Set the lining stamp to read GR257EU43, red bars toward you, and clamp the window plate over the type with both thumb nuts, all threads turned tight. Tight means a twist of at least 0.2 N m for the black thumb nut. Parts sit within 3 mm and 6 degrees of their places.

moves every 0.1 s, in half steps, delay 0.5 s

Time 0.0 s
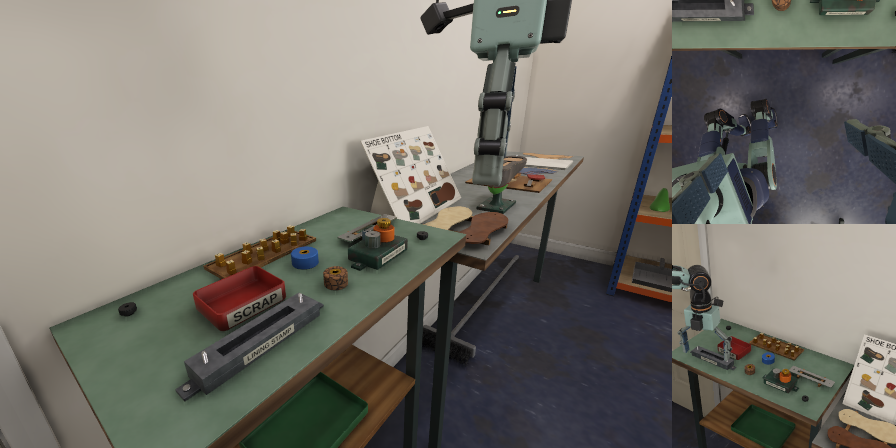C521 R549522346500600500546500589138e562443259

hold
B501498500
B503494500
B505489500
B508483500
B510478500
B513473500
B514470500
B515467500
B516465500
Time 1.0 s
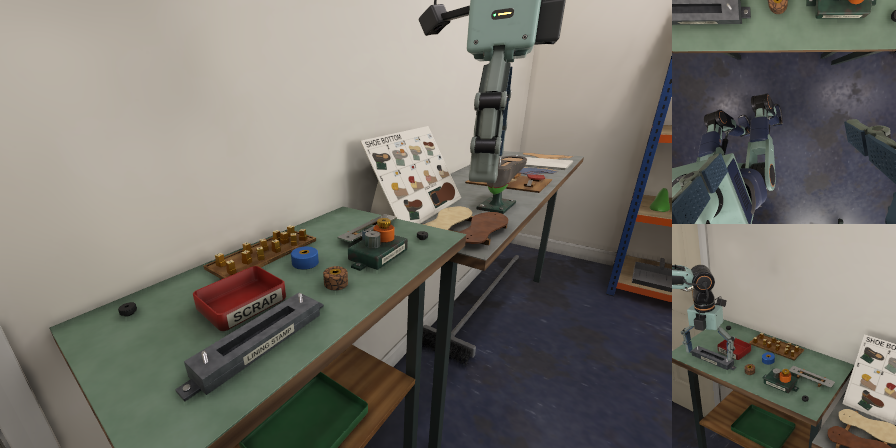C521 R549522350500600500546500589138e562443264

B517464500
B517465500
B516467500
B515469500
B513471500
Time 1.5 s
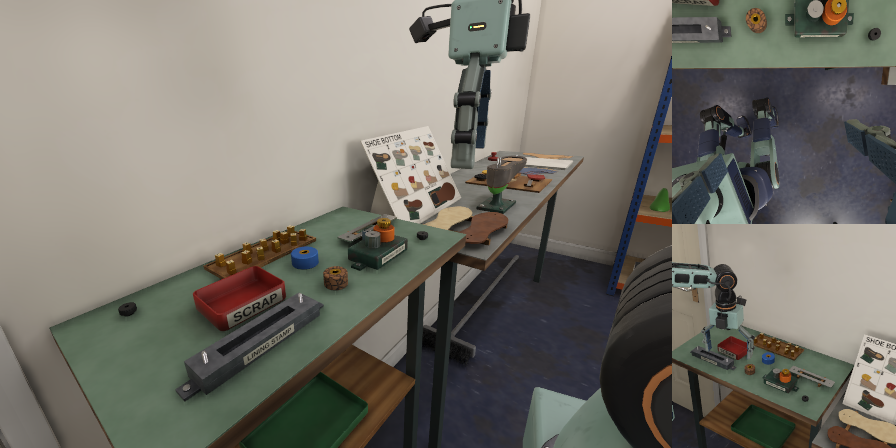C521 R550522369500600500546500589138e563443283

B512474500
B510479500
B508484500
B505489500
hold
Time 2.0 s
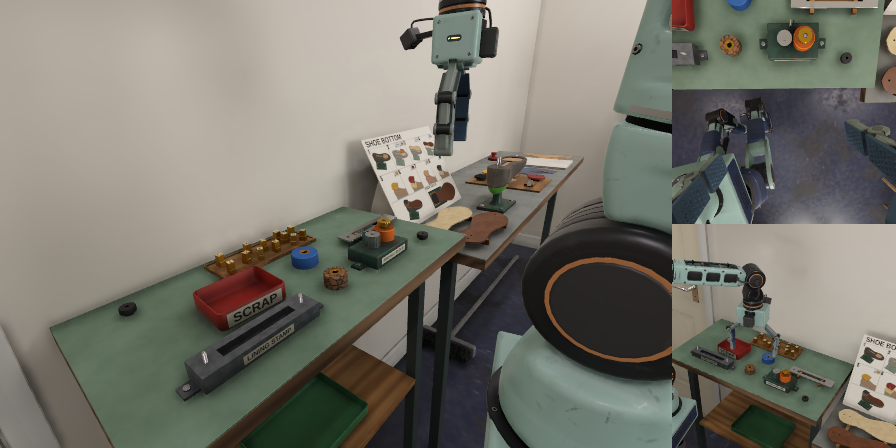C521 R550522388500600500546500589138e563443299

hold
hold
hold
hold
R481504511500502500460
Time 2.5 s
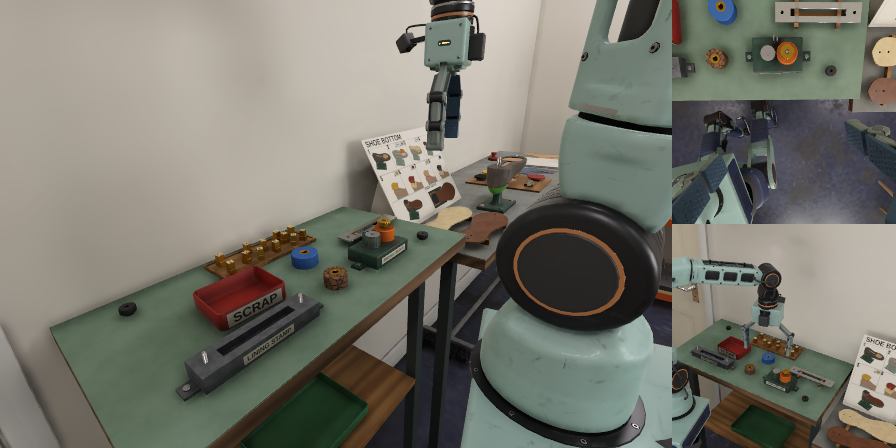C521 R551522398500600500546500589138e564443312

R457510526500504500460
R427516543500512500460
R411522555500520500460
R400526560500530500460
R399530561500540500460
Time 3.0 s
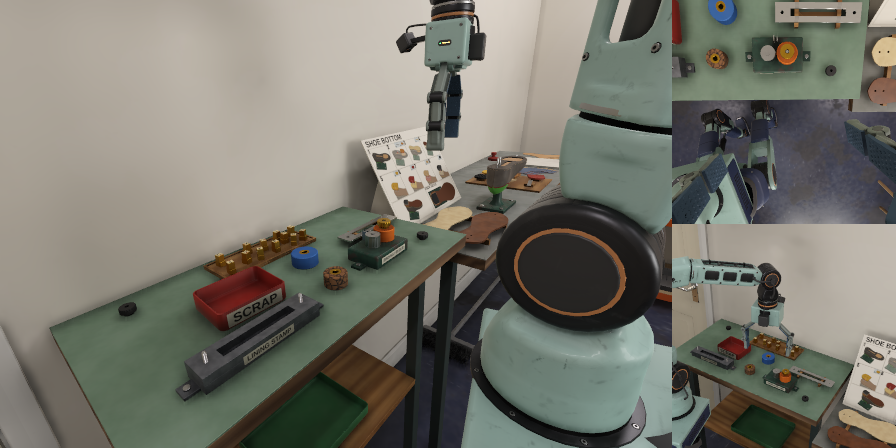C521 R550522398500600500546500589138e564443311

R397532560501548502460
R400534560503552500460
R400536560503556500460
R400542560501562502474
R403546558502564503500
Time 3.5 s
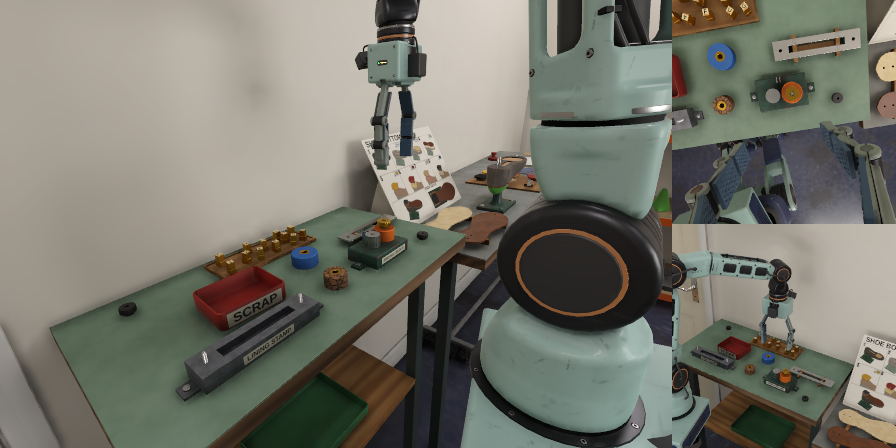C521 R525528413501600499566500575077e543445329

R406550558504568502500
R411558555503566500500
R418564550501562502500
R438566540501552502500
R458564528502538503500
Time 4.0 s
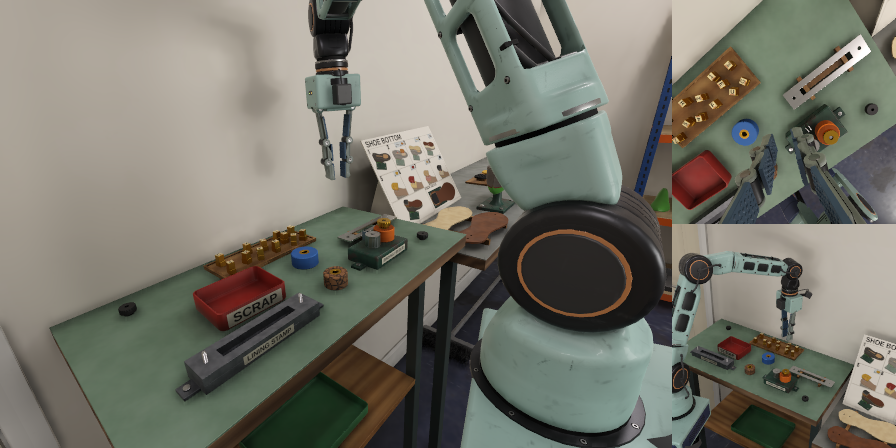C521 R501538428501600499593500536022e525453343

R479550515502522503500
R495534506
R501516502
hold
R500498500
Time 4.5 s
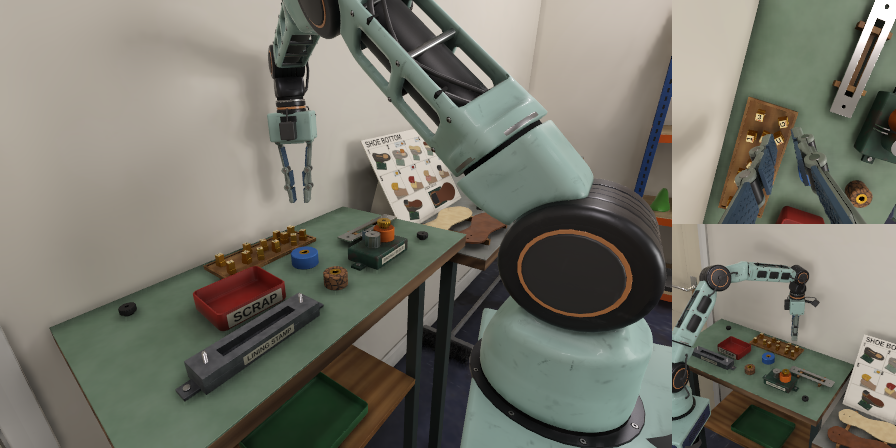C521 R479557442501600499598499479022e505472359

hold
R502500499
R510510497499500498500e494502495
R518520494
R514540495
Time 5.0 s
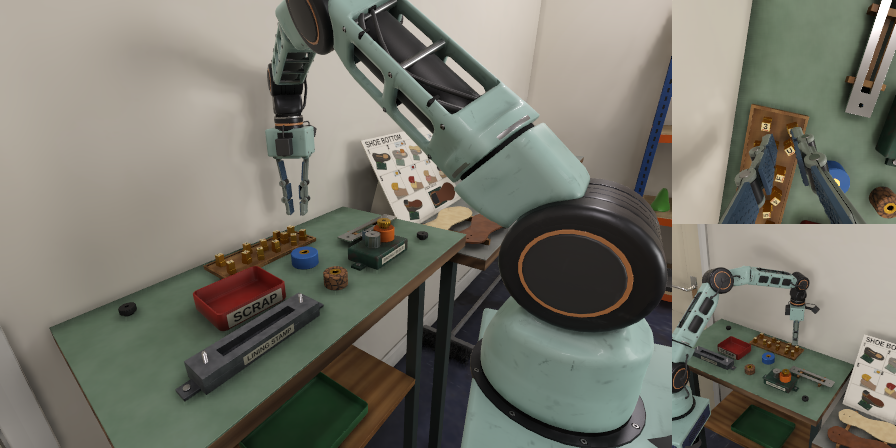C521 R478561443500600500597500475022e504474360

R506552498
R502544499
R500528500
R500514500
R500508500500500500478
hold
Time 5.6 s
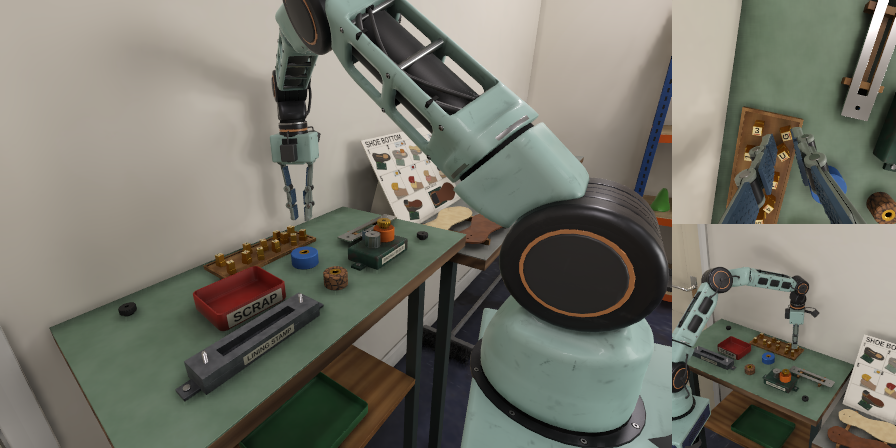C521 R481566442500600499597500475022e503474360

hold
hold
hold
hold
R500496500
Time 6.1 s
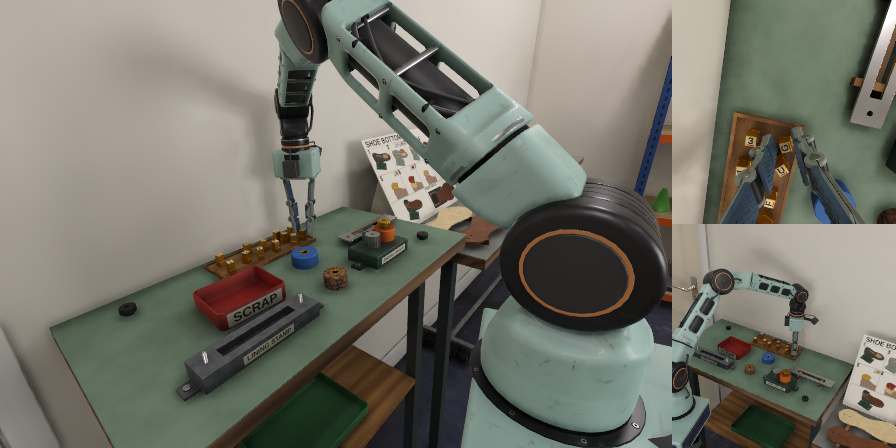C521 R481573442500600499597499476021e502476361

R500480500
R499460496500502500500
R495446476500504500500
R492440451499506498500
R487446421499510498500
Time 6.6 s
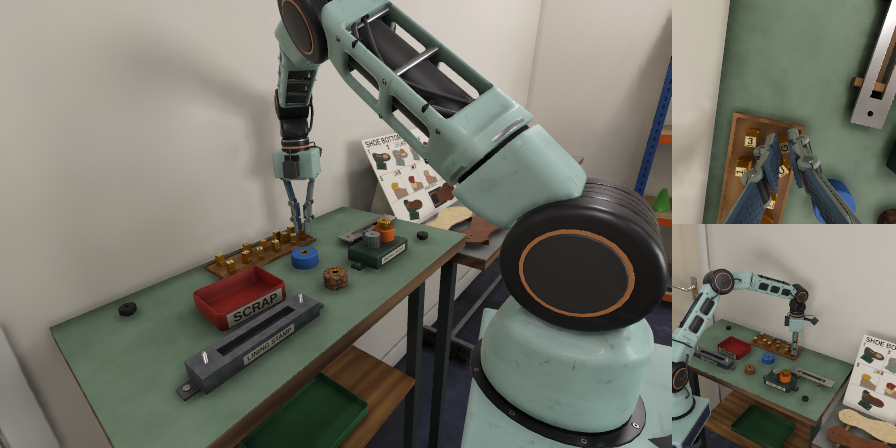C521 R481573442500600499597499476012e502476361

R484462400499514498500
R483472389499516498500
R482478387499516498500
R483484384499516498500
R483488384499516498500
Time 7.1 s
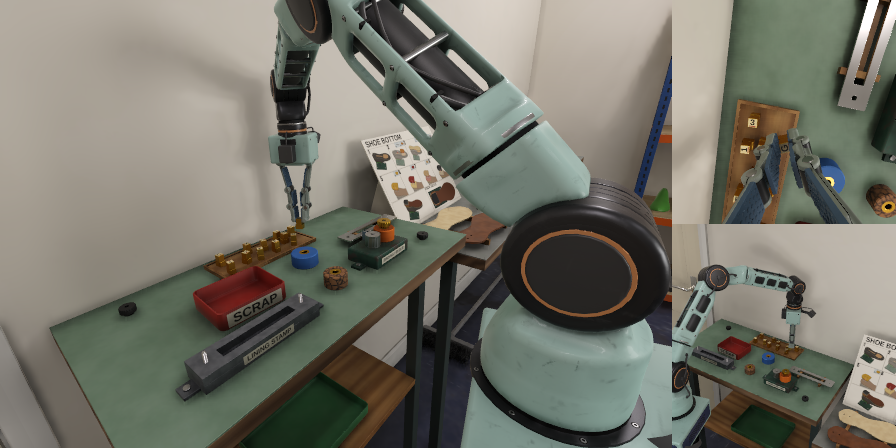C521 R480561434501600499596499472012e505467351

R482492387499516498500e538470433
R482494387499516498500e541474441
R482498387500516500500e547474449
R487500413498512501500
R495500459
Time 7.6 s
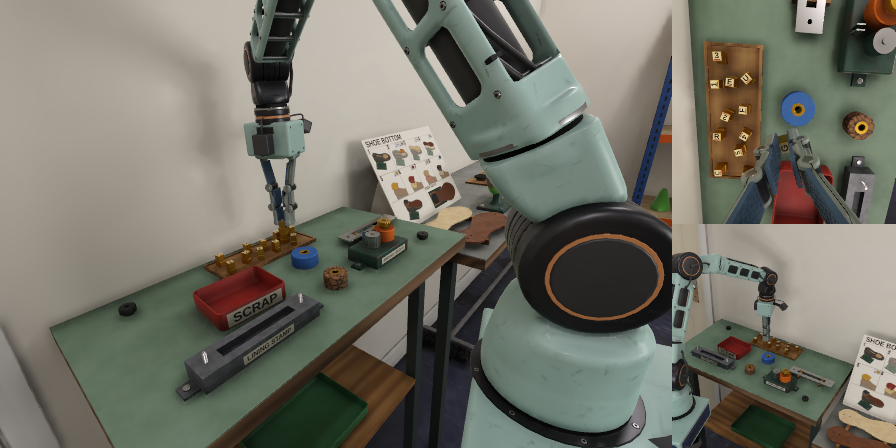C521 R475555407501600500591499459012e511456332

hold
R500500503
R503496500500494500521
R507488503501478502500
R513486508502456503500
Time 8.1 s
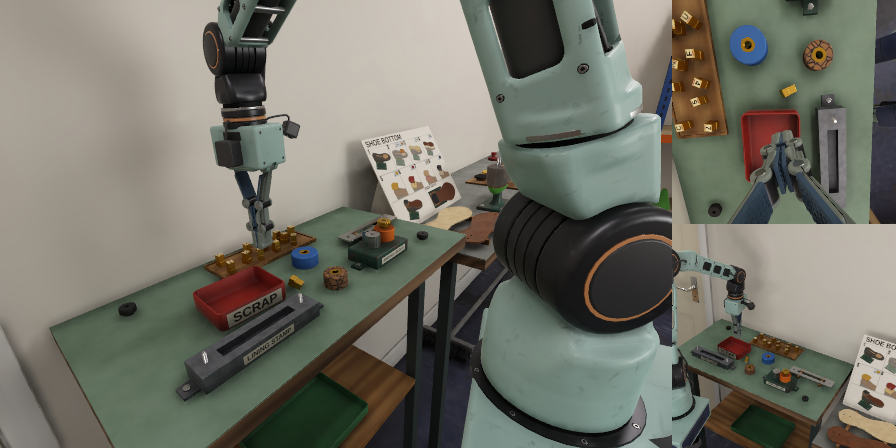C521 R470554377500600501585500447000e524448317

R519492513504432505500
R526500518505414506500
R527506520506406505500
R529514519508400504500
R527522517510400503500
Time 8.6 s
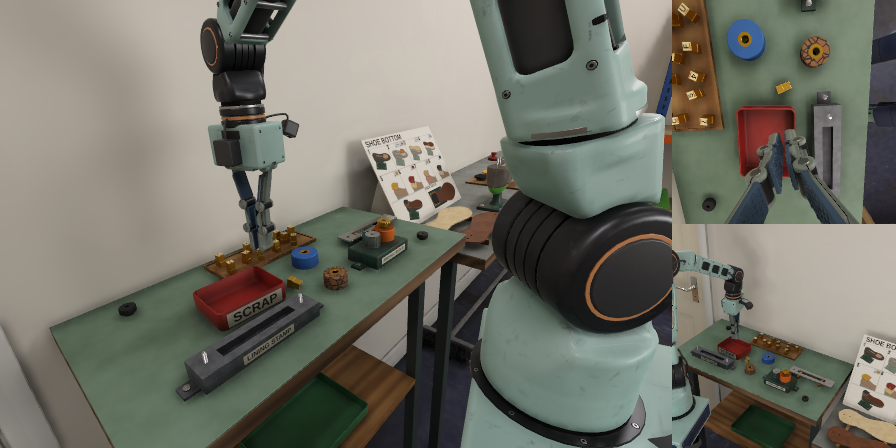C521 R471552377500600501588500453011e525447317

R529530519512400503500
R529540519512402503500
R523550515511416502500
R515562511508444501500
R509564506506468501500
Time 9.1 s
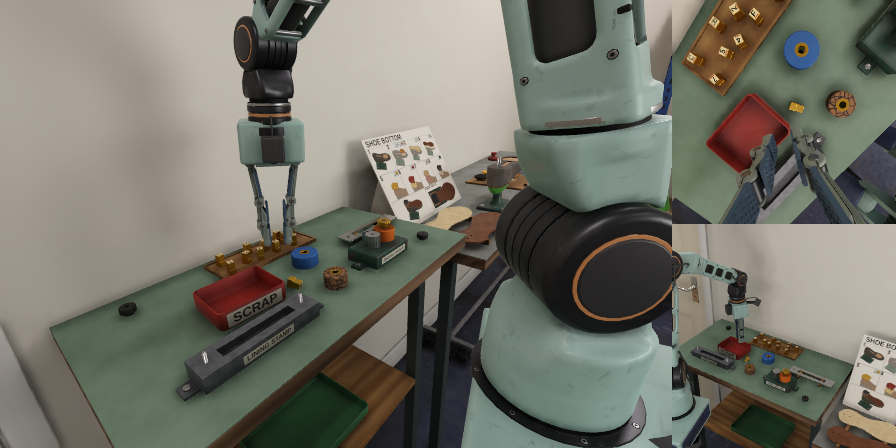C521 R477553381494600503595505530021e534445320

R505546504503486500500
R503528500
R500512500
hold
hold
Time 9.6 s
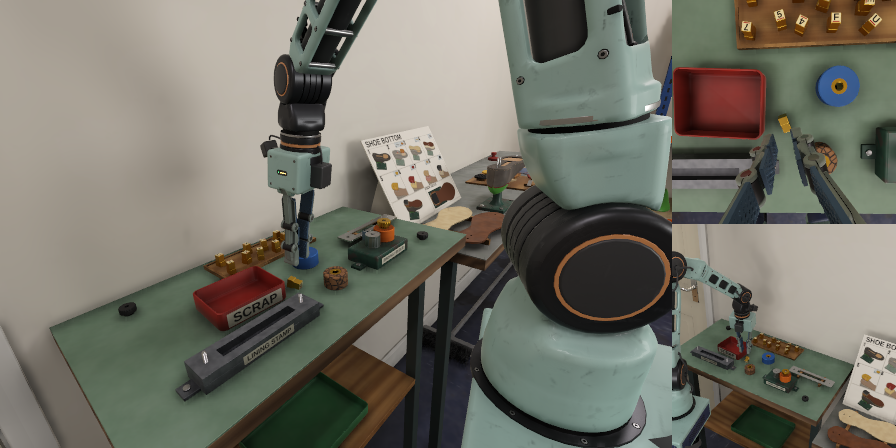C521 R484567386487599505542500591021e532446324

R502504499
R500512497499500498500
R500516497
R500516500
R503514500
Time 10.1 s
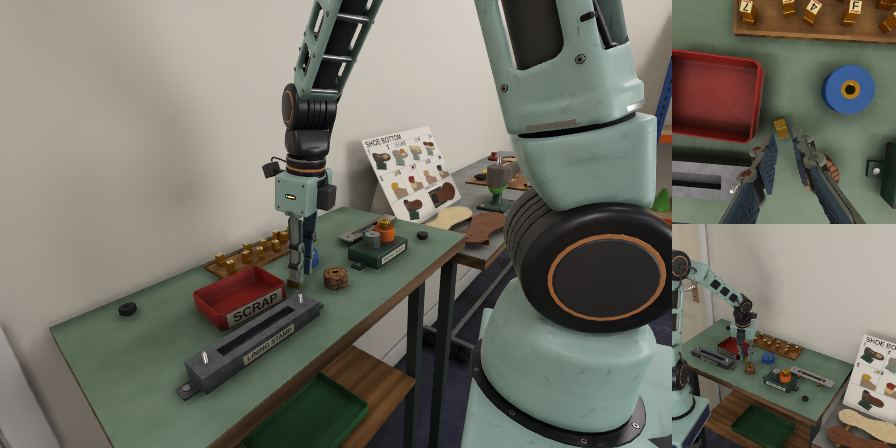C521 R484573386487599506539500592021e530447326

R500512500
R500510500
R500506500500500500479
hold
hold
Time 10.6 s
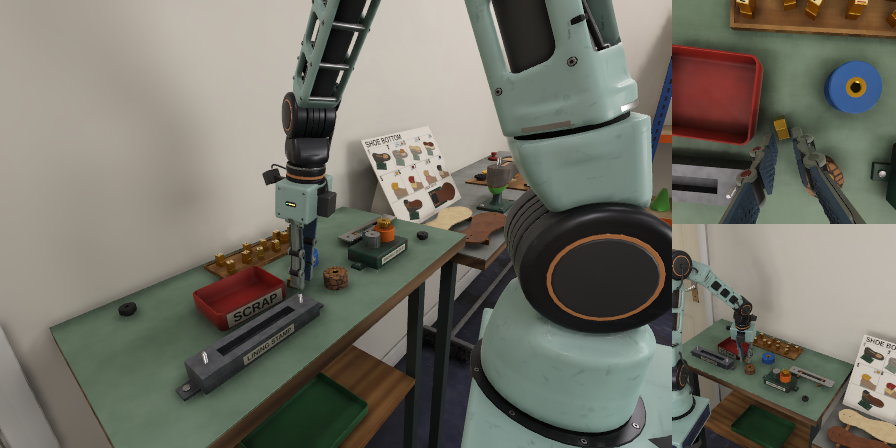C521 R485577386488599505539500592021e527448327

hold
hold
hold
R500498500
R500480500
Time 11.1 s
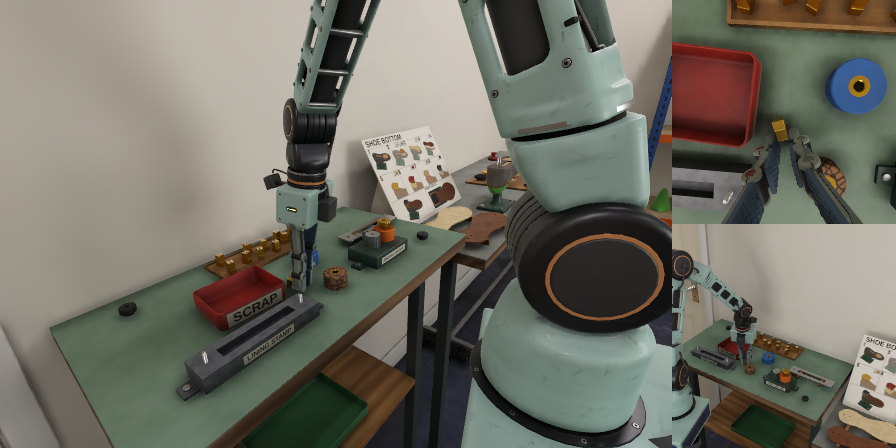C521 R485578385488599505539500592013e526448327

R500458500
R494442499500504500500
R482434499499516498500
R448440496498546497500e489500478
R413454492495578496500
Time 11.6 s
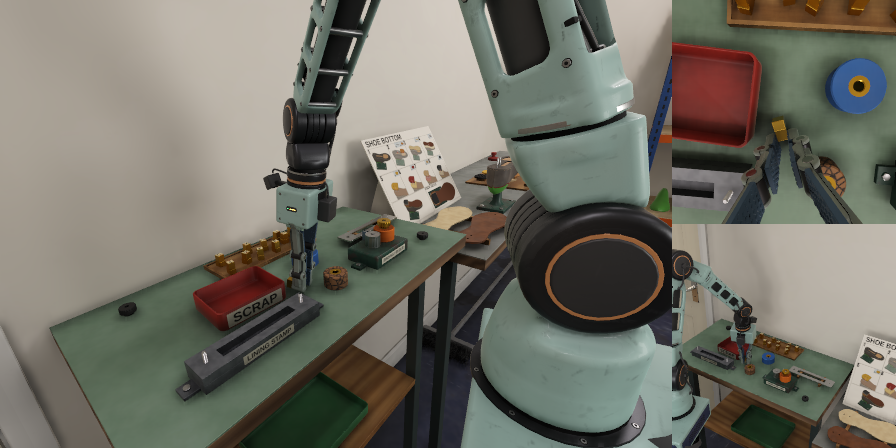C521 R485576386488599505539500592012e528447327

R391474490496594495500
R388488492498600497500
R389498489502602499500
R390506491504602499500
R389518489506600501500e389576469
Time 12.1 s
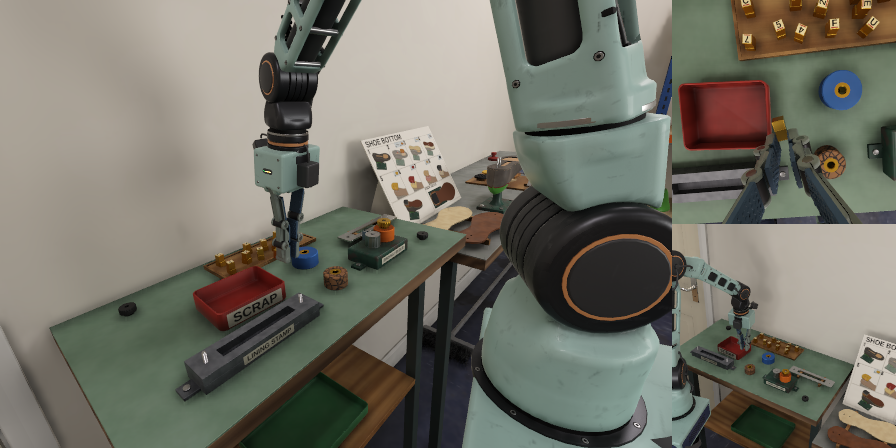C521 R477562385490599507560500580012e532446322

R397530491507594503500e395584475
R424542494507570503500
R450550496505548504500
R477552499502524503500
R494548502
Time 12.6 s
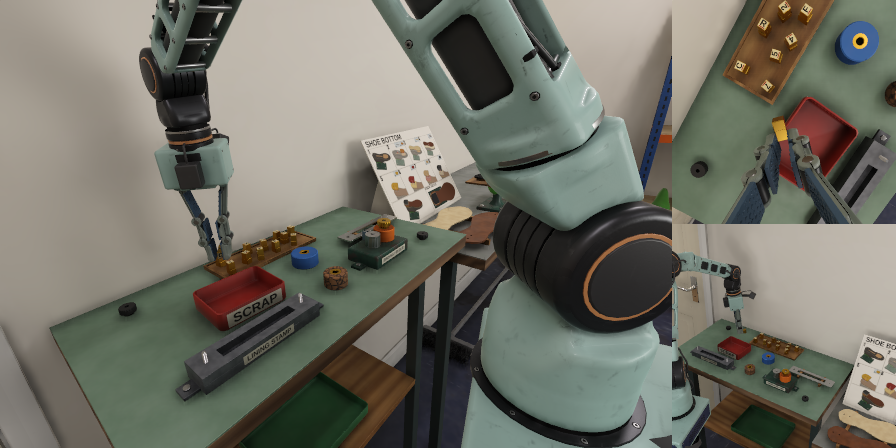C521 R446560383503599511600497497012e505457317

R501540502
R503530500
R502518499
R500506500
hold
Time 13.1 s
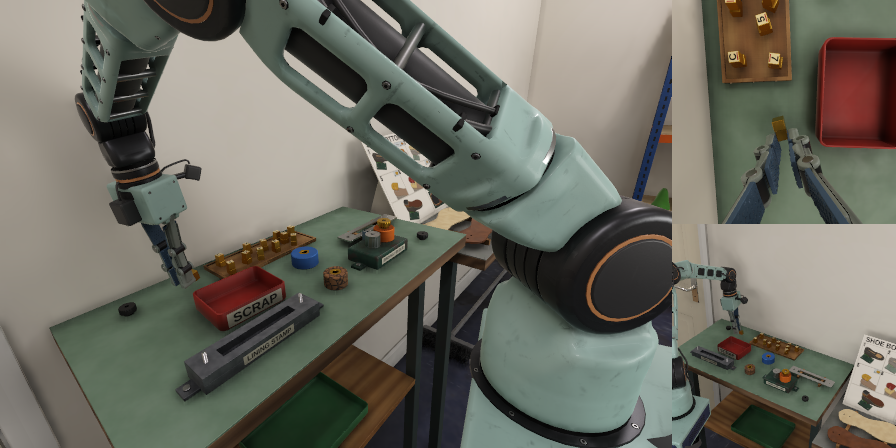C521 R431574382508599512587499451012e484476313

hold
R500500500500500500514
hold
hold
hold
hold
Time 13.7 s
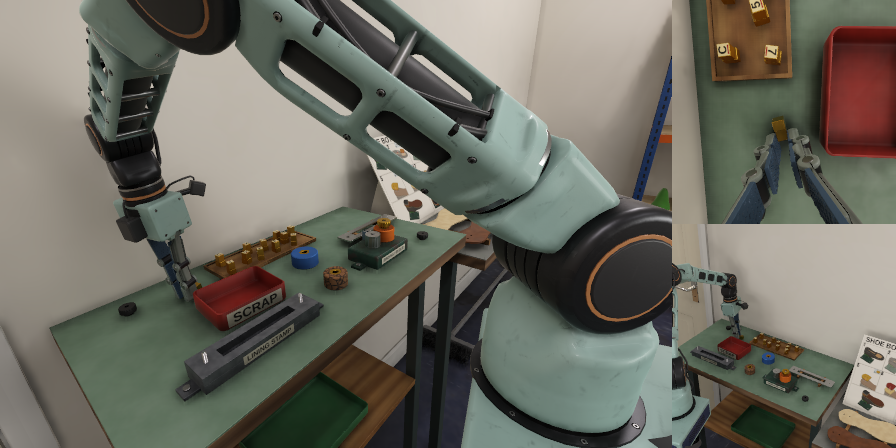C521 R431578382507599512587500451012e483477314

hold
R498498501502500499500
R500494503508500497500
R500492500514500492500
R499492498522500489500
R497492500527500486500
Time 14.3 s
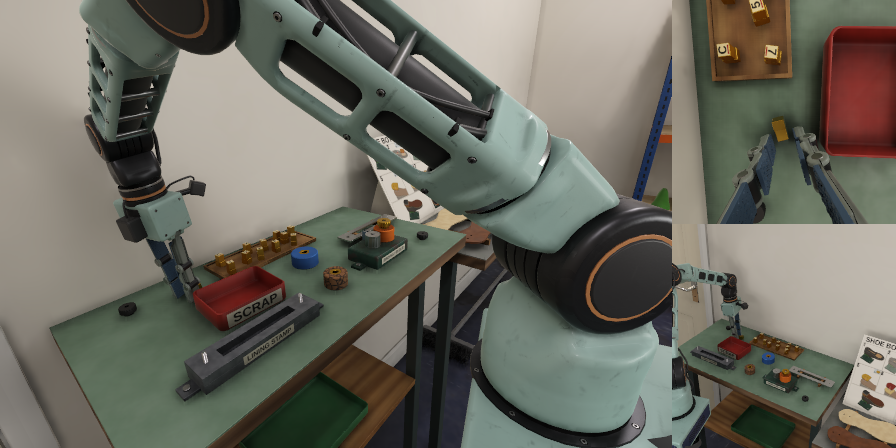C521 R431578382507599512587500451026e483477313

R499492498530500483500
R499494498533500484500
R498496497534500483500
R500500497533500481500
R499504498531500482500
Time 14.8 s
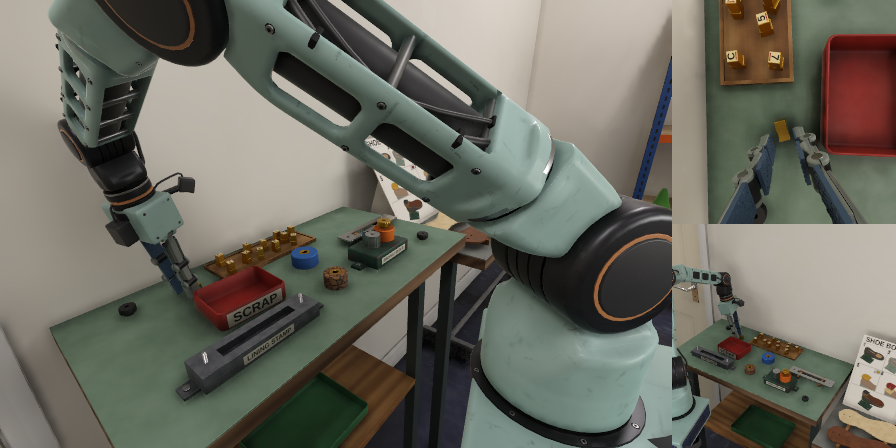C521 R431576382514596525587500451026e482479308

R499508498528500484500
R499510498527500486500
R500510500522500489500
R500510500514500492500
R501506502506500495500
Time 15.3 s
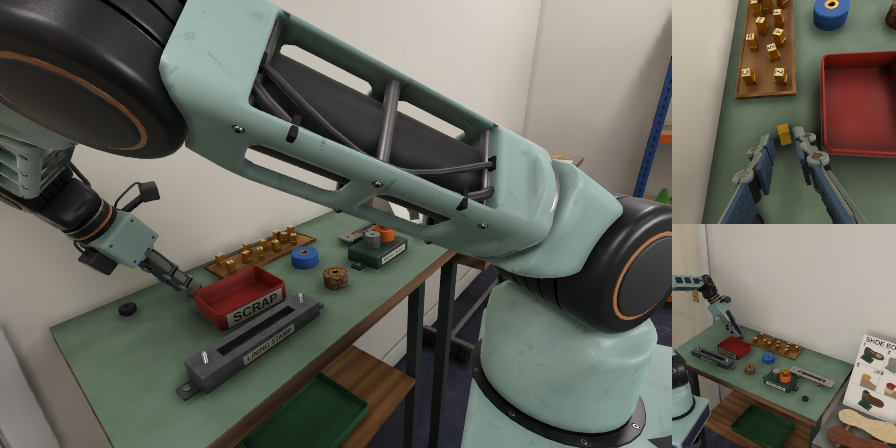C521 R431575381530579554587500451026e475494291

hold
hold
hold
R500500500500500500474
hold
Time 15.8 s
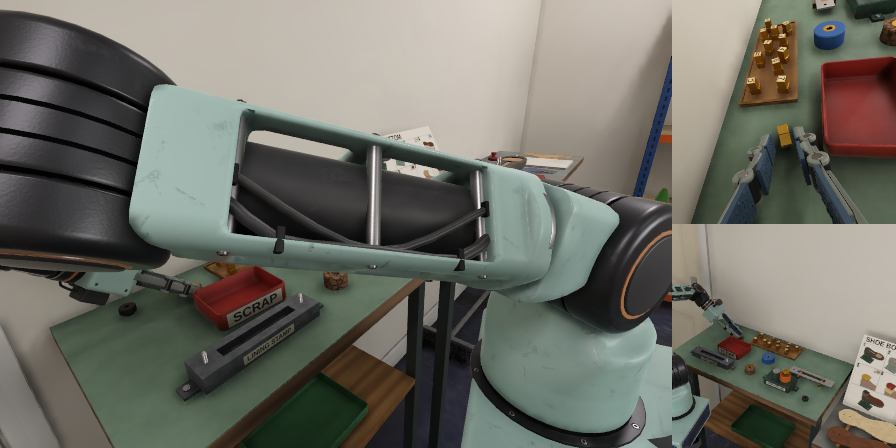C521 R430578381537565566587500451026e473506285

hold
hold
hold
hold
R499492498
R499478498
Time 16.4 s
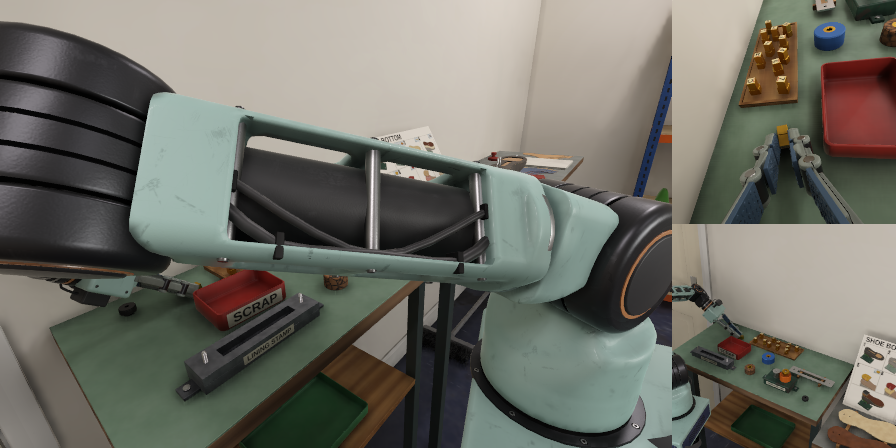C521 R430578381537565566587500451013e473506285

R500466500499498498500
R500460500496494495500
R500466500490480480500
R500478497479460458500
R499488498471444442500e506474515
